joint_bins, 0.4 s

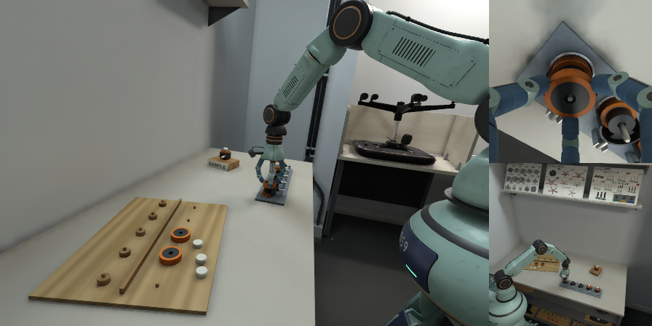R joints 36 52 85 5 39 38, 449 -336 67, -2 1 -100, 21 -98 -2, 44, tips 0 -30 146, 26 15 146, -26 15 146. Torso joints 307. Base. Camera 341 527 391, 23 -93 -29, -96 -26 9

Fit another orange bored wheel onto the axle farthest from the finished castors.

128 131 126 128 127 128 54 128 128 128 128 128 128 128 128 128 128 128 128 128
